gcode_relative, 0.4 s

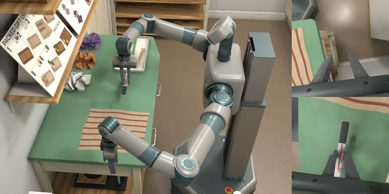R 569 -76 877, 0 0 -100, 100 1 0, 21. L 539 520 892, 0 0 -100, 1 100 0, 50. Base. Camera 284 1427 2195, 8 -72 -69, -100 -10 -2

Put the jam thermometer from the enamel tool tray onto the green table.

T1 G91 G1 X-16.8 Y81.2 Z-0.4 A-0.3 B0.2 C-0.6 S17.9
